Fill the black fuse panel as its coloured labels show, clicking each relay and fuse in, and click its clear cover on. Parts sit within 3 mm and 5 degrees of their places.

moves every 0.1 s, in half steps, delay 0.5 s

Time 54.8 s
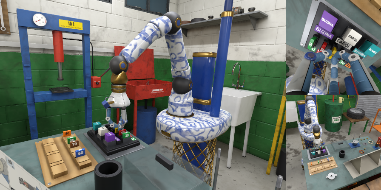C512 R475569415499600496439503579005t500487646i505507644m494507644e529460456

R464460449t500496501i506501502m494501502
R451472429502500500500i508502502m493501502
R446484420504500501500t500497501i506501502m494501502
R445494416504500499500m496501502
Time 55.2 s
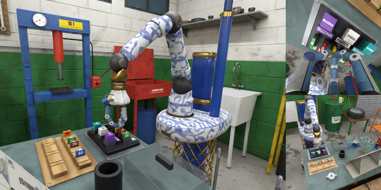C512 R474565414499600496439503579008t500486645i507508644m493508643e530459458

R445502416i503500501
R445508416502500500500m498500501
R446514420
R456528436m499500500
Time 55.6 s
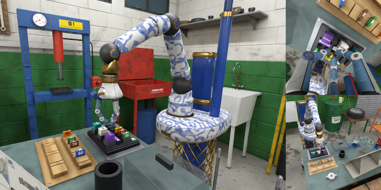C512 R465558401499600498439501579018t500482646i514509646m487509645e524465449

R468536455500500502500
R483530478
R495518491
R500508500
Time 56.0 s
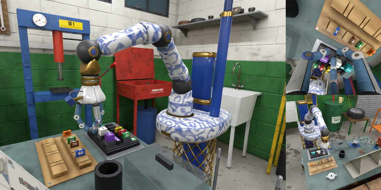C512 R454559384500600500439500579021t500481646i516509646m484509647e513481436

hold
hold
hold
hold
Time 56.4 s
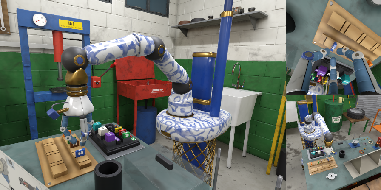C512 R449565378500600501439499579022t500481647i516509646m483509647e509490431

hold
R496508501
R494518503
R494526503500500498500
R497528504t500503500i498499500m502499500
R500524502t500505500i496498500m504498500
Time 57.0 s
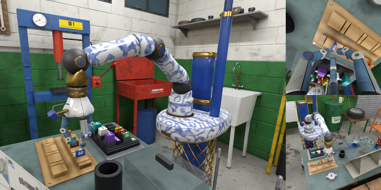C512 R449566378500600500439500579022t500481647i516509646m483509647e509490431

R500516500t500505500
R500508500t500505500i496498500m504498500
R500504500t500501500i499500500m501499500
Rt500505497i495496497m505496497
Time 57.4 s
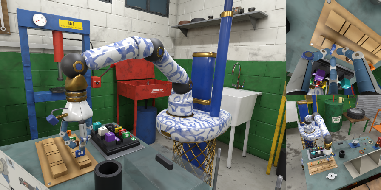C512 R448570379501600500439500579021t500482647i516509646m484509647e508492431

Rt500509495i490493494m511493494
Rt500512493i487491491m514491491
Ri489491493m511492493
Rt500513494i492492495m506492495
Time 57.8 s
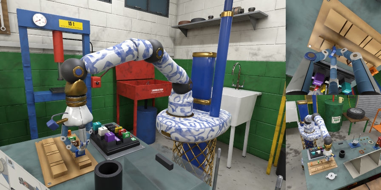C512 R448573378500600500439500579014t500486647i513508647m487508647e507493431

Rt500512494i494492496
Rm504492496
Rt500512494i491493494m508493494
R500488502
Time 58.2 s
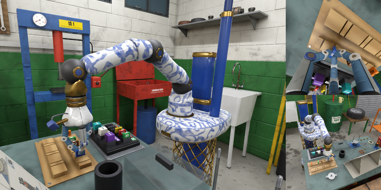C512 R448573378500600500439500579006t500486646i507506644m494507644e507493431

R500468502
R506446513498500500500
R514428532
R527428558496500497500
R540446582494500497500e537406569
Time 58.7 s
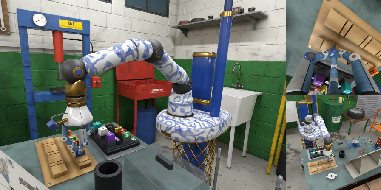C512 R448572378501600500439500579005t500486646i507507644m494506644e508492431

R548470597494500497500
R551486604495500495500
R549498603495500495500
R549506605497500496500
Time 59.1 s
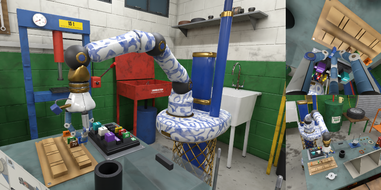C512 R451559385501600498439502579005t500486646i506506644m494506643e512481437

R546518593499500496500
R537532571
R522536545
R509526521
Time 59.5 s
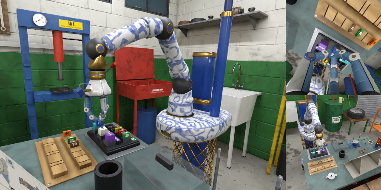C512 R462555405502600493439507579005t500486646i506506644m494506643e522464453

R501512506
R500506500
Ri492492494m507492495
hold
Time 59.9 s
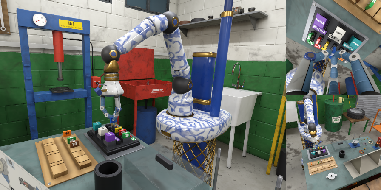C512 R469561421504600492439509579005t500486646i506506644m494506643e527458462

R500500500
hold
hold
R500506498500500502500
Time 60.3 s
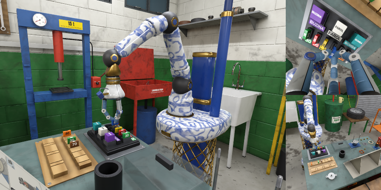C512 R470563421504600493439508579005t500486646i506506644m494506644e527458462

R501512496502500502500
R502514498
R500512500
R500508500
R500506500
R500504500
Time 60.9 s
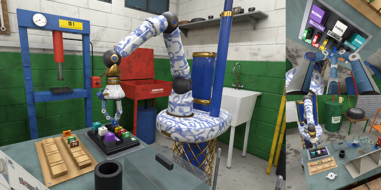C512 R470564421503600493439508579005t500486646i506506644m494506644e526459461

hold
hold
R500506498505500505500t500519489i485487488m516488488
R502512498509500507500t500527483i476482479m524483479
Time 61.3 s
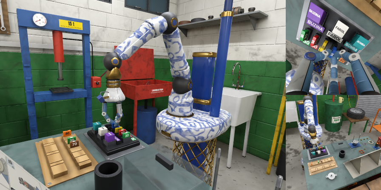C512 R470566421503600493439507579005t500486646i506506644m494506644e526459460

R502518498i475483477m525483477
R500520500504500503500
R500522500
R500524500
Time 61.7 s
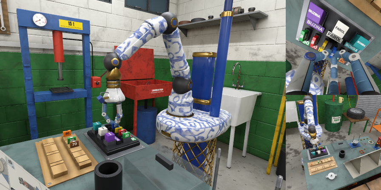C512 R470567421503600494439507579005t500486646i506506644m494506644e526459460

hold
hold
R500508500500500500500t500520489i481486485m519486485
R500498500t500507497i493495496m507495496
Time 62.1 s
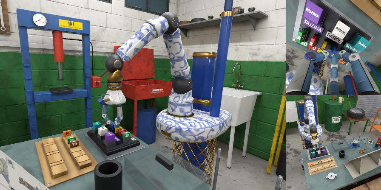C512 R470569421500600498439502579003t500488645i505507643m495507643e526460458

R500496500t500499500i501500500m499500500
R500492500t500499500
R498478500i500500499m500500499
R494466497t500502499i499499499
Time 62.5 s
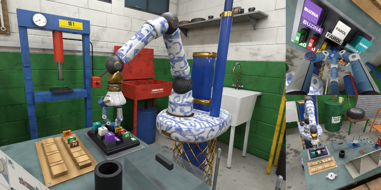C512 R470569420499600497439502579003t500488645i505507643m495507643e526460458

R474458484t500498500i502501500m498501500
R452460469t500496500i505502501m494502501
R431472457t500495501i507502502m493502502
R422484449502498500500i507501503m493501503
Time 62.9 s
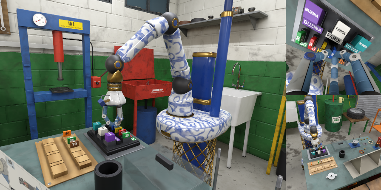C512 R470568420499600497439502579008t500485646i507508644m493508644e527459459

R416494447
R416502447502500500500i503500501m497500501
R418510449
R420516451m499500500
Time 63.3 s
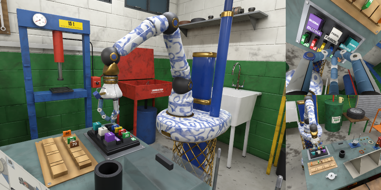C512 R463560416499600498439502579013t500484646i510509644m490509644e523462456

R437526459500500502500
R455536472
R478530485
R493518495
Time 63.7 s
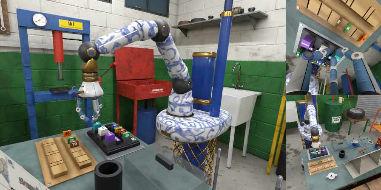C512 R445558406500600500439500579020t500482646i516509646m485509646e510475446

R500508500
hold
R500502500
hold
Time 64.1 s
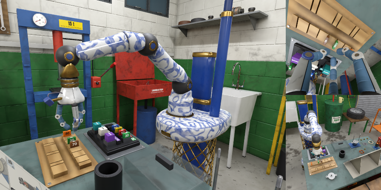C512 R433564399500600500439500579021t500481646i516509646m484509646e501488441

hold
hold
R497508506
R494516511
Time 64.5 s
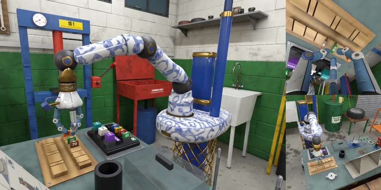C512 R433566398500600500439500579021t500481646i516509646m484509646e501488441

R497524510500500498500
R499526504t500502500i498499500m502499500
R500524500t500505500i496498500m504498500
R500516500
R500508502t500505500i496498500m504498500
Rt500499500i496497500m504497500
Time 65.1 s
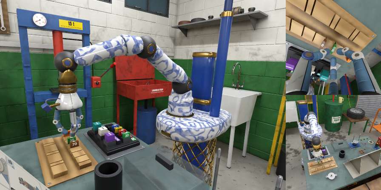C512 R432568400500600500439500579021t500481646i516509646m484509646e500489441

R500502500i501500500m504497500
Rm504497500
Rt500502499i499499499m500499499
Rt500507498i493495497m505496497
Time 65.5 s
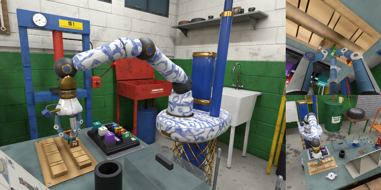C512 R432573400500600500439500579014t500485647i513508647m487508646e500490441

Rt500511495i487492493m510493493
Rt500513494i485491492m514491491
R500496500i489492493m512491492
R500482500t500513494i492492495m510491493
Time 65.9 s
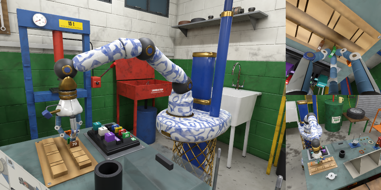C512 R432573400500600500439501579013t500483647i513508647m491506647e499490441

R502462502
R514438514
R529426526498500500500
R551436543496500497500i493491494m508490493
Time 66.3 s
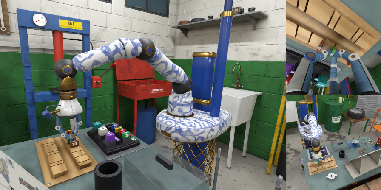C512 R432573400500600500439501579005t500485646i506506644m494505645e500490441

R567456559495500495500
R576476567495500495500
R581490571495500495500
R581502571495500495500
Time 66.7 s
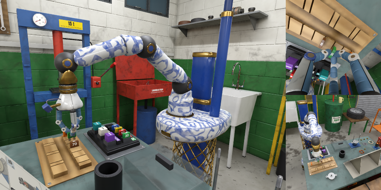C512 R434564401500600499439501579005t500486647i506505645m494505645e504482444

R578510569i494491495m507490494
R563524555
R547536539500500498500
R523532521
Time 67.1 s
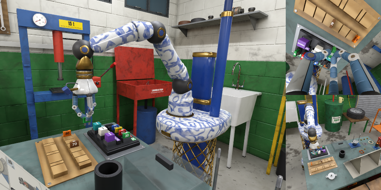C512 R449556413502600495438505579005t500485647i506505644m494505645e516466455

R507518509
R502508502
R500504500t500514493i495491496m506489495
R500502500
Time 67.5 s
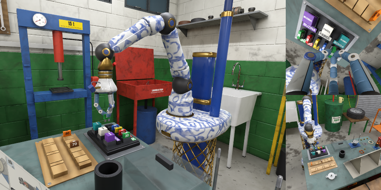C512 R464559425503600493438508578005t500485647i506505645m494505645e525458463

hold
hold
hold
R498506500i496490496m506489494
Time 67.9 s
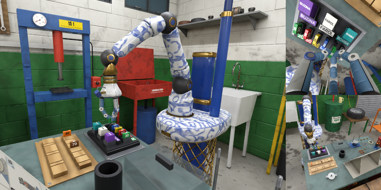C512 R466563427504600493438508578005t500485647i506505645m494505645e525458463

R498512502502502500500
R498514502
R500512500
R500510500
R500508500
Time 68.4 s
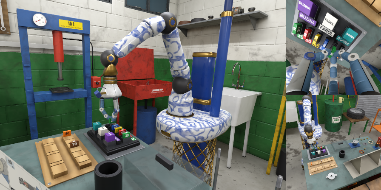C512 R466563427504600493438508578005t500485647i507505645m493505645e525459463

Rt500513493i489493492m511493492
hold
hold
R500506500505500505500t500519489i482488486m519488485
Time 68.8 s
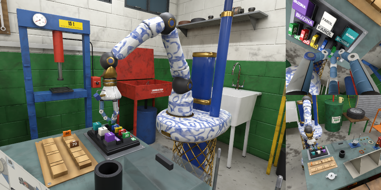C512 R465566427504600494439507579005t500485647i507505645m493504645e524460462

R502510498509500507500t500527483i473483476m527483475
R502516498t500527483i473483475m528482474
R500520500
R500522500
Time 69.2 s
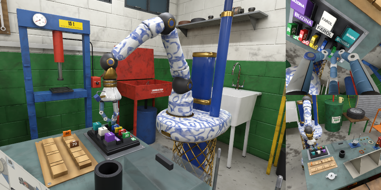C512 R465567427503600494439507579004t500485646i506505644m494505645e524460462

R500524500
hold
hold
R500506500t500520488i479486483m521486482
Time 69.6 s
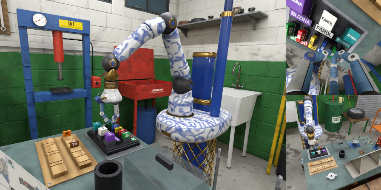C512 R465568427500600497439502579003t500487646i505505644m495505644e524460460

R500498500t500507497i492495495m508495495
R500494500t500499500i501500500m499500500
R500490500t500499500
R500478500t500499499i501501499m499501499
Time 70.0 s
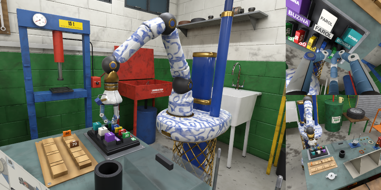C512 R465570427500600497439502579003t500487645i505506643m495505644e524460460

R494464497t500502499i499499499m501499499
R469458488t500498500i501501500m499501500
R440460478i506502501m494503501
R417472471i508503502m493503502
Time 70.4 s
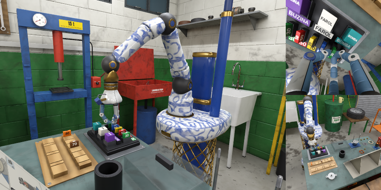C512 R465569427501600497439502579007t500484646i506506644m493506645e524460460

R407484468502500500500i507502502m493502502
R404496465t500499500i505501501
R402502465502500500500i503501501
R403508467502500502500
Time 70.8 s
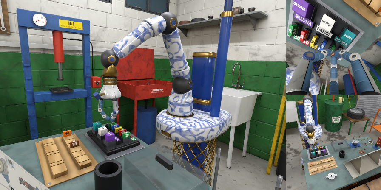C512 R461561426500600497439502579008t500484646i507507644m492507644e523461460

R407516468502500502500m499500500
R427528474
R448538481
R473530490
